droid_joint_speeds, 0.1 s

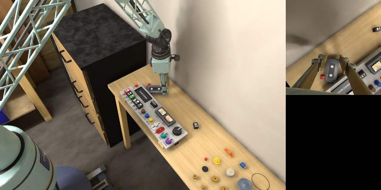R joints 0 45 102 -14 27 -125, 854 -30 49, 11 -11 -99, -67 -74 0, 55. Torso joints 164. Base. Camera 331 -625 947, 33 54 -78, 84 -55 -2

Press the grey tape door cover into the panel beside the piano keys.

[-0.05, 0.07, -0.14, 0.31, 0.22, 0.16, 0.74, 0.000, 0.000, 0.000, 0.00]
